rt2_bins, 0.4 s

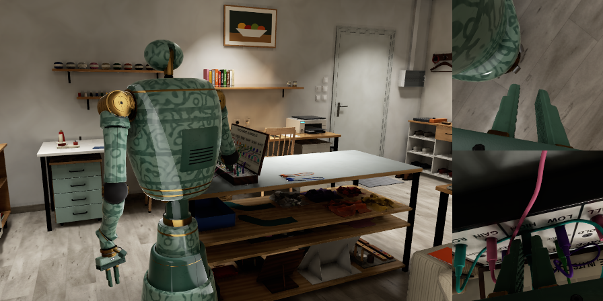R 272 -595 870, -26 -61 -75, 92 -38 -1, 10. L 105 260 554, -19 0 -98, -1 100 0, 20. Base. Camera -1199 868 1404, 70 -68 -20, -69 -72 1

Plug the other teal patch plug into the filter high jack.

0 128 129 123 128 128 128 254 128 128 128 128 128 128 209 128 128 128
